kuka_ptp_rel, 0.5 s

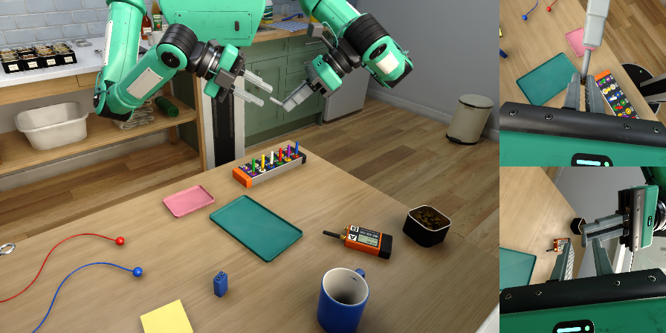R joints 37 6 -41 104 -113 74 -121, 518 146 1104, -1 87 -50, 0 50 87, 28. L joints 31 47 -24 112 -85 84 -49, 520 205 1083, 1 -72 -70, -100 1 -2, 8. Torso joints 757. Camera 1234 121 1372, -84 0 -54, -1 100 1

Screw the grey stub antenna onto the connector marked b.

R: PTP_REL {A1 -0.20, A2 -2.02, A3 -1.83, A4 -2.62, A5 -1.88, A6 -2.45, A7 -0.40}
L: PTP_REL {A1 0.03, A2 -0.02, A3 -0.03, A4 0.02, A5 -0.03, A6 0.00, A7 0.05}
L: GRIP(0.4)
